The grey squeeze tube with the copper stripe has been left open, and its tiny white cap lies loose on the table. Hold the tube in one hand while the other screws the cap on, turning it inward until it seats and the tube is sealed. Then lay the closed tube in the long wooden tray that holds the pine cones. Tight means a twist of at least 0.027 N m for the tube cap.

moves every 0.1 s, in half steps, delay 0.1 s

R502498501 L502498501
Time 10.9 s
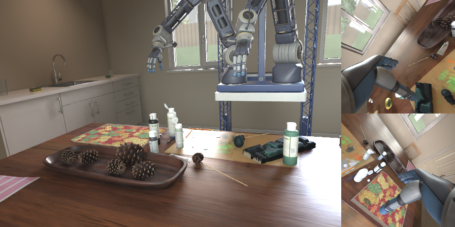C514 R481515580500600500459500409081t513490603i518589604m503590605r489590602e554420601 L563517483500600500542500591080t513510603i518411604m503411605r489410602e625420547

Rm500499500
Ri498500500m500484499r500491501
Ri496500500m500463488r500464495
Ri496500500m501453468r502446473
Ri497500500m502464463r502456456
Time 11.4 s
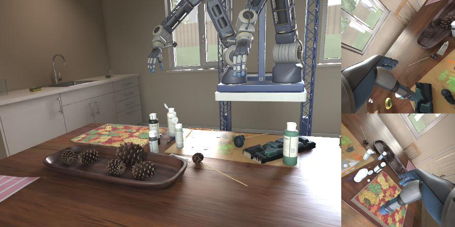C514 R481514580500600500459500409073t513490603i515589604m503562600r489566601e554420601 L563517483500600500542500591080t513510603i518411604m503411605r489410602e625420547

Rm501484473r502480460
Rr501497478
Rm500498494
Rm501499496r500500497
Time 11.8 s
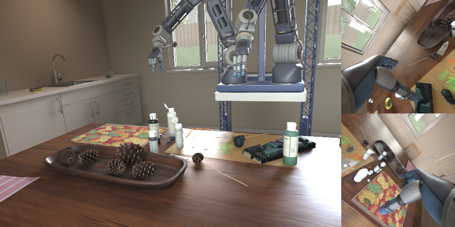C514 R481514580500600500459500409061t513490603i513589604m505537566r492534557e554420601 L563517483500600500542500591080t513510603i518411604m503411605r489410602e625420547

hold
Li501500500r500509501
Lm501500500r500536496
Li502500500m502500500r502554473
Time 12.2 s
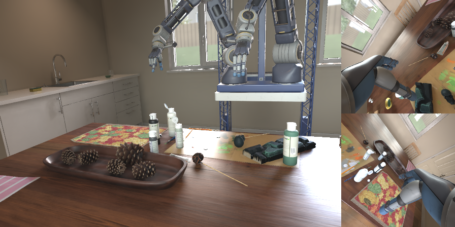C514 R481514580500600500459500409061t513489603i513589604m506536563r491534555e554420601 L563517483500600500542500591080t513510603i518411604m503411605r489415603e625420547

Lr502545457
Lr502521462
Lr501504480
hold
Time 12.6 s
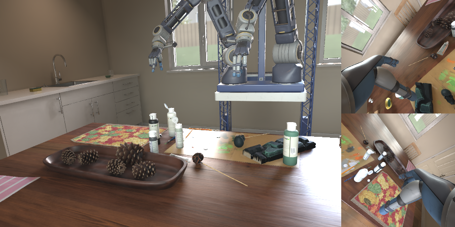C514 R481514580500600500459500409061t513489603i513589604m506536563r491534555e554420601 L563517483500600500542500591080t513510603i520411604m505411605r491467562e625420547

Rt500501500i500499500 Lt500499500i500501500m500501500r500499495
R502500501499498502500t500512501i500489501 L499500502t500495501i500507501m500505500
R501500498498494503500t500512501i500486501 L492500501t500495501i500507501
R499502494497486505500t500514501i500485501 L480502501500498503500t500494501m500505500
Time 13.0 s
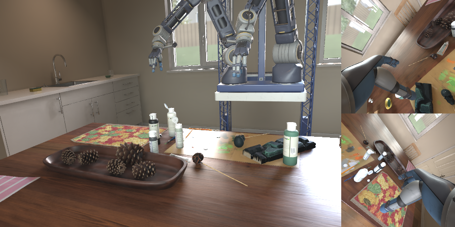C514 R481515580500600500459500409056t513492604i513585605m506536563r491534555e554420601 L563517483500600500542500591080t513509604i520414605m505412605r492466556e625421547

R498506489494478508500t500512500i500487500 L470506501i500501500m500501500
R496510485494470513500t500513500i500487500 L458512500500496503500t500490502i500504501m500504501r500500499
R494512481491460516500t500513500i500488500 L447516502500496503500t500499500i500501500m500501500r500501500
R493516475488452516500t500510500i500495500 L440522502500496503500t500493501i500504501m500504500r500500499
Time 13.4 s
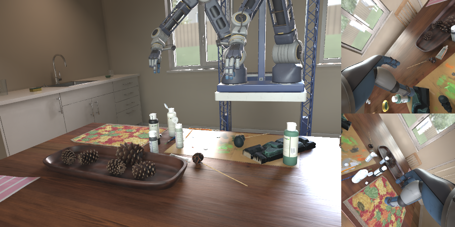C514 R479517577493600495478493403027t513511605i513565605m506536563r491534555e551422602 L554519482498600501539500592069t513500605i520420606m505417606r491466555e620423545

R494522474487448518500t500503500 L434528500502494504500t500489501i500505501m500506500r500500497
R492530473488446521500t501508499i501489498m500500498r500500499 L430536499501494506500t500503499i500498499m500500499r500500501
R490538473487446522500t500502500i500498500m500500499r500500501 L430544499501494506500i500496499m500498500
R490546473488444521500t501513497i501487497m500500499r500500499 L431550500501494506500r500500502
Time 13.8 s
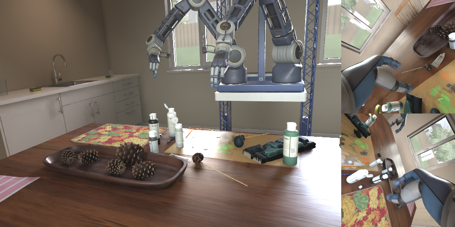C514 R477521571484597483513485402017t513518605i513559605m506536563r491534555e541427605 L541525482496600502536500593059t513494606i520423606m505421605r491466553e608429541

R490556473488444521500t499499500i499504501m500500501r500500501 L435556498501494506500
R491564471488446521500 L437562499
R491570471486446520500 L440564499500496503500
R491574471488444521500e431578515 L441566500501494506500
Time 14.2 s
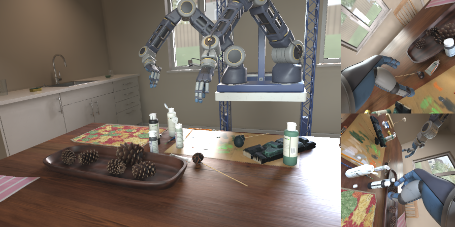C514 R474535563480591464558482421013t513521604i513558605m506536563r491534556e526439607 L525540481493600503532500595071t513502604i520418605m505418605r491466555e594440538

R490576473488444521500e434586527 L441566500501494506500
R490574473488446521500e438598547 L441566500502496504500
R488574472487446522500e443612553 L444566500500496503500
R490574473486448520500e450622546 L448566500499496504500
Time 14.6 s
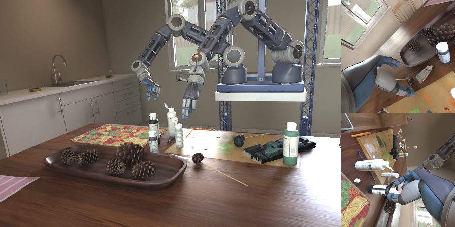C514 R472552556485584448588487454015t512520604i513559606m506536563r491534556e511457613 L511555481490599504529499596071t513503604i520418605m505418605r491466555e581455536

R495574477489452519500e458622532 L456568500499496504500
R502574480491460516500e471612524 L465566497
R512574484494468513500e480602518 L473566500500498503500
R521572488496478509500e488584514 L480562501
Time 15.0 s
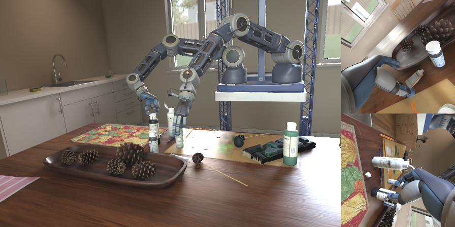C514 R471568550495578438599496486015t512520604i513559606m506536563r491534556e502483620 L502570481488599503526500597071t513503604i520418605m505418605r491466555e573471535

R526568491497486508500e493568510 L487556501
R528556495498492503500e499552512 L494546501
R527544500e503544517 L499538502
R522532501e504536518 L502526501
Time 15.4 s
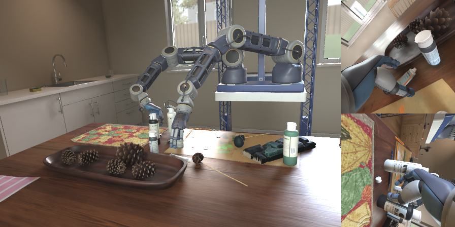C514 R476582548498576435600500496015t512520604i513559606m506536563r491534556e501499623 L499582481487599503526500597071t513503604i520418605m505418605r491466555e569483534

R516520499e504524512 L503516500
R509508501e501512506 L503508500
Re499504502
hold
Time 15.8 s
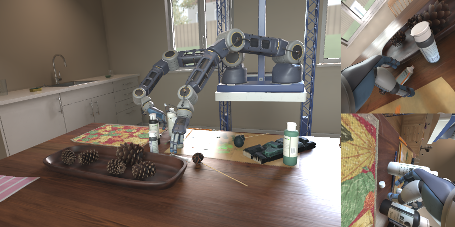C514 R479587548498576436600500496015t512520604i513559606m506536563r491534556e501505626 L499586481487599503526500597071t513503604i520418605m505418605r491466555e568487535

hold
R503498500
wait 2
R504496501 L503496502
L503494502
hold
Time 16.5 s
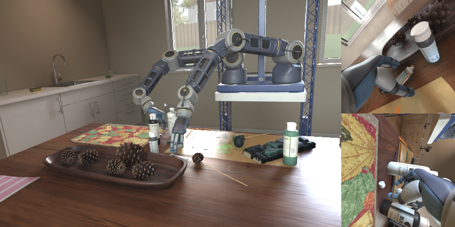C514 R479586548498577436600500496015t512520604i513559606m506536563r491534556e501505626 L499585481487599503526500597071t513503604i520418605m505418605r491466555e568486535

hold
hold
R503502502e502510504 L502502501e502500501
R503506502e503518507 L502508501e501508496
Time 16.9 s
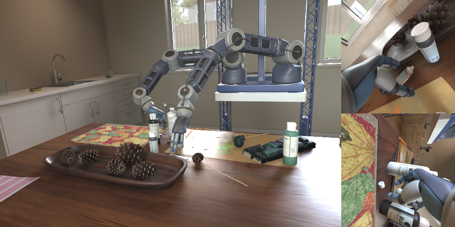C514 R479586548498577436600500496015t512520604i513559606m506536563r491534556e501505626 L499585481487599503526500597071t513503604i520418605m505418605r491466555e568486535

R504514501e500526503 L502516501500502500500
R504522501e502526501 L502522501
R503524502e502530501 L502524501
R503524502500498500500e503528500 L502524501499502502500
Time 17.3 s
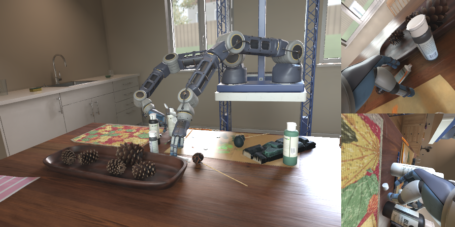C514 R480590548498577436600500496015t512520604i513559606m506536563r491534556e502509627 L499589481487599504527500596071t513503604i520418605m505418605r491466555e568489534

R504522501e503530500 L502522501
R503516500e503526500 L500516500
R502510501e505518503 L502512501
R502504501e505516506 L502506501
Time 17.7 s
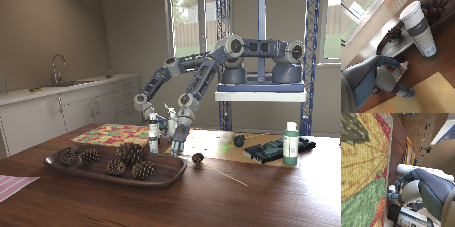C514 R480595548498577436600499497015t512520604i513559606m506536563r491534556e502516627 L499594481487599503527500596071t513503604i520418605m505418605r491466555e567493534

R502502501 L502500501
R502500501
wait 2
Rt501505501i500494500 Lt500494500i500505500m500505500
Rt501505500 L501498498
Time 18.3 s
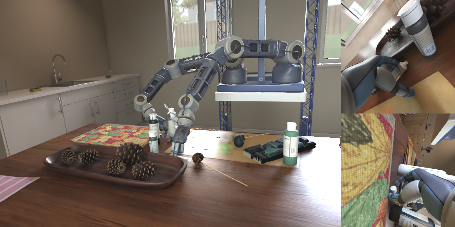C514 R480596549498577436600500497015t512520604i513559606m506536563r491534556e503518628 L499595481487599503527500596071t513503604i520418605m505418605r491466555e566494534

Rt501505500i500494500 L501498496t500494500i500505500
Rt501506500i501494500 L501498496t500495500i500505500m500505500
Ri500494500 Lt500495500i500505500m500505500
Rt500504500i501494500 L501498498t500495500i500505500m500505500
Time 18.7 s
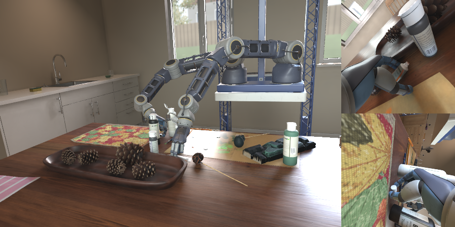C514 R480596549498577436600500497007t513525605i513552606m506536563r491534556e503518628 L498595480487599503527500596059t513496604i520425605m505424605r491466555e567495534

Rt501503498i501495498r500500499 L501498496t500495500i500505500m500505500
Rt501508497i502490496m500500498r500500498 L501498496t500495500i500505500m500505500
Ri501492496m500500497r500500497 L502498497t500495500i500505500m500505500
Rt500507498i500495498 L502498497t500496500i500505500m500505500
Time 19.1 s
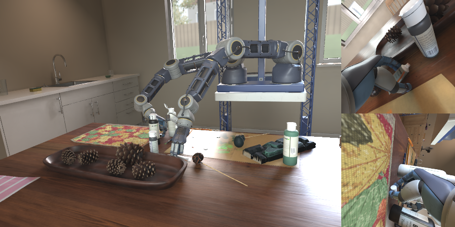C514 R480596549498577436600499497005t513526604i513550605m506536562r491534555e503518628 L498595479487599503527500596047t513490604i520431605m505430606r491466555e567495533

Rm500500497r500500498 Lt500496500i500505500m500505500
Rm500500497r500500498 L500500497t500496500i500505500m500505500
Rr500500498 L500500497t500496500i500505500m500506500
Rm500500497r500500498 L501498496t500496500i500505500m500506500
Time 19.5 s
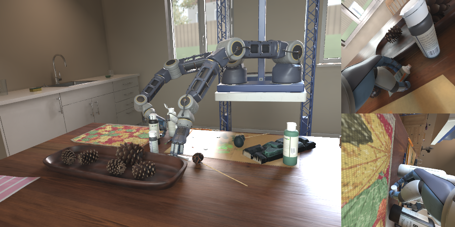C514 R480596549498577436600499497004t512526604i513550605m506536559r491534552e503518628 L498595478487599503528500596036t513485604i520437605m505436606r491466555e567496532

Lt500496500i500505500m500505500
L501498498t500496500i500505500m500506500
Rm500501499r500501499 L501498498t500501500i500505500m500501500
Lt500498500i500501500m500501500
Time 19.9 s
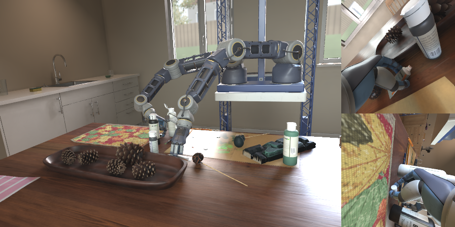C514 R480596549498577436600499497004t512526604i513550605m506536556r491534550e503518628 L498595478487599503527501596028t513483605i520442605m505441606r491466555e568497531

Lt500492498i500502499m500503498r500500499
Lt501485497i500504499m500505498r500500497
Lt501484496i499506498m500507497
hold
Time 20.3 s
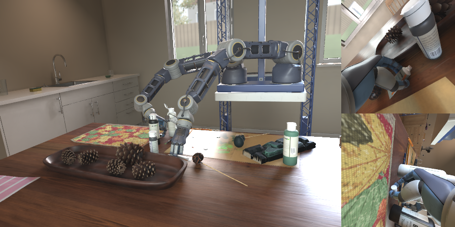C514 R480596549498577436600499497005t512526604i513550605m506537555r491535550e503518628 L498595477487599503527500596027t513482604i520443605m505442605r491466554e568497531

Li499507498m500508498r500500498
R502494501 L502494501r500500498
R502490501 Lr500500498
R502480501 L502490501
R503468500 L502486501r500500498
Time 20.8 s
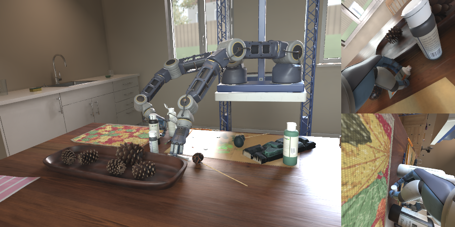C514 R480595549498577436600499497005t512526604i513550605m506537555r491535550e503517628 L498595477487599503527501596026t513481604i520444605m505442606r491466551e568497531

R504450501 L503480500
R502434501 L504476501
R502416501 L502466501502500501500r500499498
R502402501 L502456501
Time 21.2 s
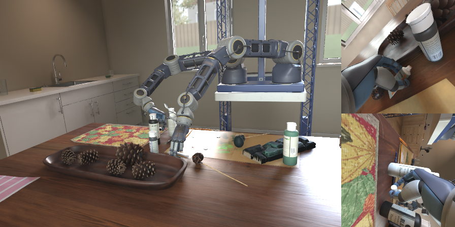C514 R480585549498577436600500497005t512526604i513550605m506537555r491535550e503510630 L498592477487599503527500596026t513481604i520444605m506442606r491466549e568494531

R502394501 L505450503502502501500
R503390500 L507446507
R504392501500498503500 L507444510504504505500m499508497r500499499
R507400497501496506500 L509444511505508506500
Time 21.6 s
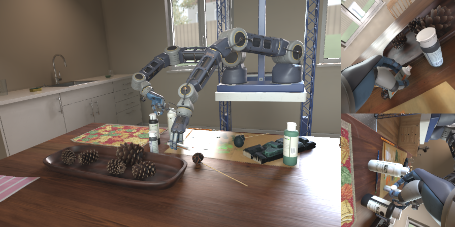C514 R480563549498577436600500497005t512526604i513550605m506537555r491535550e504496633 L498582478486599505528500596026t513481604i520444605m506442606r491465547e570484531

R513412492503492510500 L514444518507510510500
R518426486506486516500 L520448524510514514500
R524444480510478524500 L524452529513516516500
R530460475512472531500 L527456531514518518500
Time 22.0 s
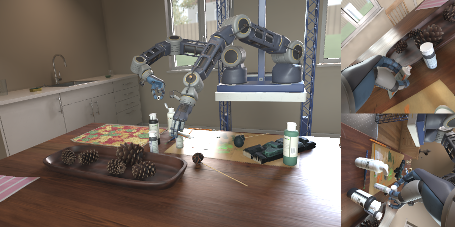C514 R482544547496578438600508503005t512526604i513550605m506537555r491535550e507481633 L500570482479597511536497593026t513481604i520444605m505442605r491464547e574471532

R538472468515466538500 L528458537515520520500
R541482466517464542500 L530462541515522523500e517454522
R544486465519462543500e514436446 L533464543517524524500e517462514
R544488465519462543500 L533466543518526523500e525468496
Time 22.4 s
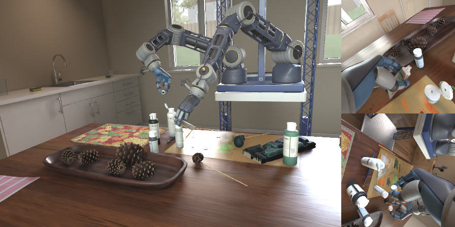C514 R489538540488583445590532528005t512526604i513550605m506537555r491535550e509466624 L506561490467591526550494586026t513481604i520444605m505442605r491464547e579459535

R544488465519462543500 L533470540518524523500e528474481
R544488465518462544500 L530470541517524524500
R544488465518462544500 L528470540515524523500
R544488465519462543500 L528474537515522520500
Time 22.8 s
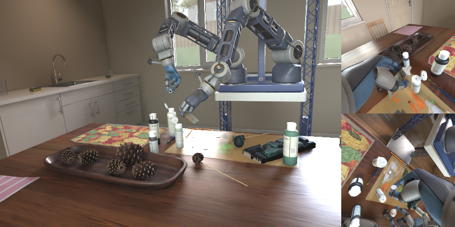C514 R498536533476584451564552557005t512526604i513550605m506537555r491535550e514452611 L512554499458580544566494575026t513481604i520444605m505442605r491464547e585453533

R544488465517462542500 L521478532514518518500
R541490466517464542500 L519482526512514514500
R539496469515468538500 L515484520509510511500
R535502471512474531500e521486439 L513486516506508509500
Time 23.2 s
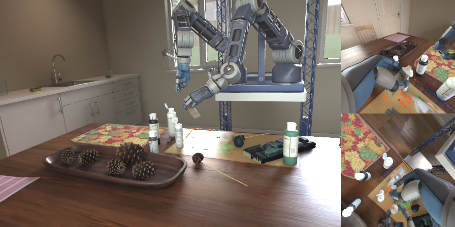C514 R506534525463580454527557578005t512526604i513550605m506537555r491535550e523441595 L516550507455569557576496565026t513481604i520444605m505442605r491464547e589451528

R530508475509480521500 L509490511505508506500
R526510477507486515500 L506494509504506505500
R520512485503492510500 L504496505
R515514489
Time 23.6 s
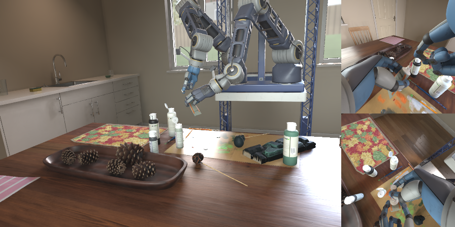C514 R512536519456577453503554584005t512526604i513550605m506537555r491535550e526439583 L518547509455564562580498560026t513481604i520444605m505442605r491464547e591451527

R507510493
R505506496
hold
hold
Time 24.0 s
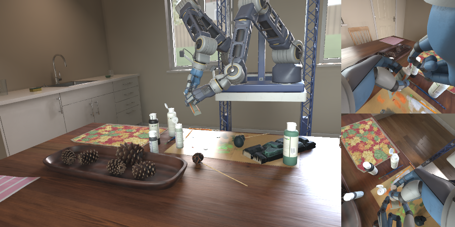C514 R514538517455576453501554584005t512526604i513550605m506537555r491535550e526441579 L518547509455564562580498560026t513481604i520444605m505442605r491464547e591451527

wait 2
R502498501502500501500t502506499r500501499
hold
R502498501500500500500
hold
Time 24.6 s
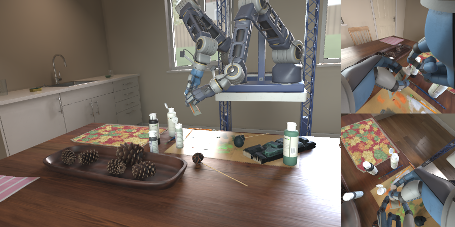C514 R515539517455576453501553585005t513526604i513550605m506537555r491536549e526441579 L518547509455564562580498560026t513481604i520444605m505442605r491464547e591451527

hold
hold
R500498503
hold
hold
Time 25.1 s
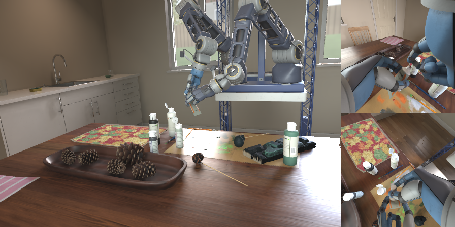C514 R514539517455576453501553585005t514526605i513550605m506537555r491536549e526441579 L518547509455564562580498560026t513481604i520444605m505442605r491464547e591451527

Rt500506498
hold
hold
R503500500501498498500
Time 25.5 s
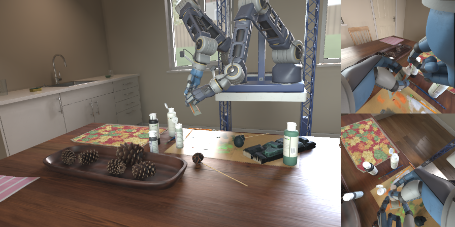C514 R514539517455576453501553585005t513526604i513550605m506537555r491536549e526441579 L518547509455564562580498560026t513481604i520444605m505442605r491464547e591451527

R503500495504496498500
R505500493504496498500
R503500495504498498500
hold
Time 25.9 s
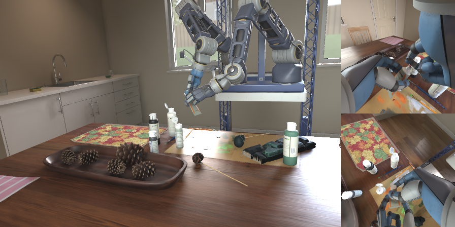C514 R515539516458578454500551586005t513526604i513550605m506537555r491536549e525442578 L518547509455564562580498560026t513481604i520444605m505442605r491464547e591451527

hold
hold
Lt500486497i499507498m501508497
hold
Rt499506498
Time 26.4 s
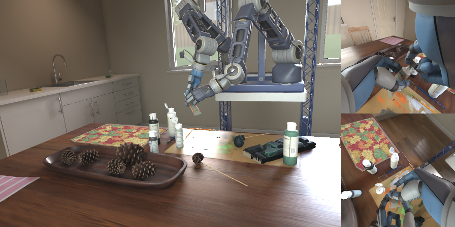C514 R515539516458578454500550586005t513526604i513550605m506537555r491536549e525442578 L518547509455564562580498560026t513481604i520444605m505442605r491464547e591451527

hold
hold
R502500501499500502500
R503498502499502502500
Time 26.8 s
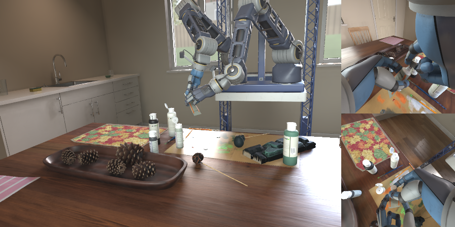C514 R515539516458578454500551586005t512526604i513550605m506537555r491536549e525442578 L518547509455564562580498560026t513481604i520444605m506442605r491464547e591451527

R503498502499502502500
hold
hold
hold
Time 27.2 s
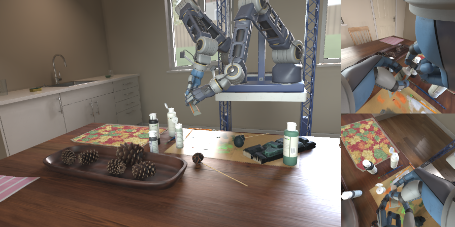C514 R515539516457578454501551586005t512526604i513550605m506537555r491536549e525442577 L518547509455564562580498560026t513482604i520444605m506442605r491464547e591451527

hold
R503498502494504501500
R503500502490506503500
R503500502496504502500
R503500500500504500500
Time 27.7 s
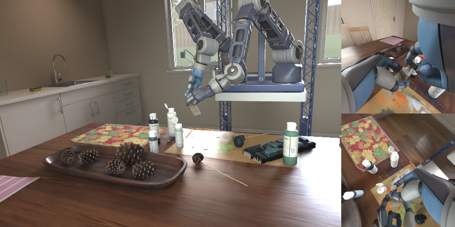C514 R515539516455575452502554584005t512526604i513550605m506537555r491536549e526441578 L518547509455564562580498560026t513482604i520444605m506442605r491464547e591451527

R501500498502508497500 Lt502485497m499508498
R503498500505510493500
R504498501506510492500
R503498500505510493500t502506499
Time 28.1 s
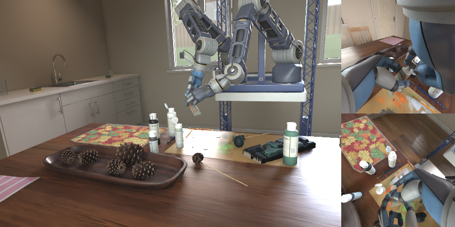C514 R515540515454578457509552585005t512526604i513550605m506537555r491536549e525442577 L518547509455564562580498560026t513481604i520444605m506442606r491464547e591451527

R501500498505510493500
R501500498505512493500
R501498498506512492500
R503498500506512492500
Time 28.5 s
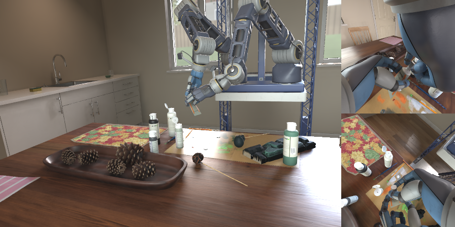C514 R515540515455582464519548586005t513526604i513550605m506537555r491536549e524444575 L518547509455564562580498560026t513481604i520444605m506442606r491464547e591451527

R503498500503508495500
hold
Rt499507498
hold
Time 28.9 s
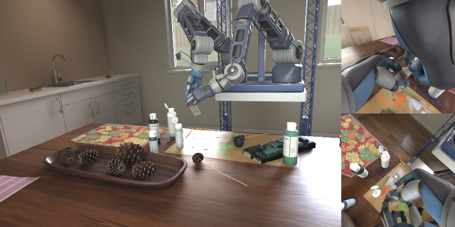C514 R516540515456584468524545586005t514526604i513550605m506537555r491536549e523446574 L518547509455564562580498560026t513481604i520444605m506442606r491464547e591451527

hold
R502496501503498492500
R500494500509498484500
R500496500510500483500
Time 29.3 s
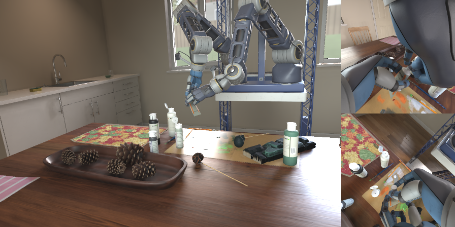C514 R516540515460586469525543587005t513527604i513550605m506537555r491536549e523446574 L518547509455564562580498560026t513481604i520444605m506442606r491464547e591451526

R500498500509502484500
R500498500506508487500
R501500498507512490500
R501500498507512493500
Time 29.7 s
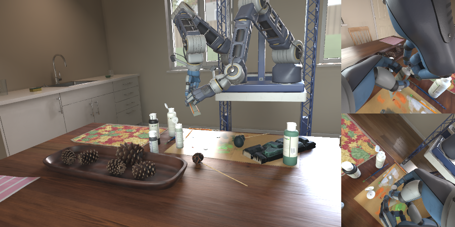C514 R516540515469592476533534588005t513527604i513550605m506537555r491536549e520450573 L518547509455564562580498560026t513481604i520444605m506442606r491464547e591451526

R501500498505510493500i501493498
R503500500502506497500t500508498i501492498m500500499
Rt501510497i502491497m500500498r500500499
Rt501511497i502489497
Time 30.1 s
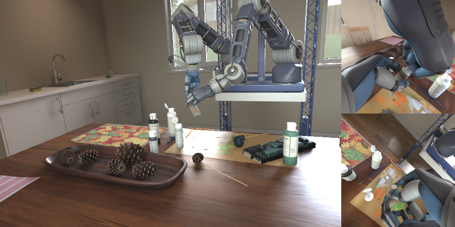C514 R516540515471594481539530587004t513527604i513550605m506537555r491536549e519452571 L518548509455564562580498560026t512481604i520444605m505442606r491464547e591451526

Rt501512496i502488496
Rt501514495i502487495r500500499
Ri502486495
R502498501500502500500t500513496
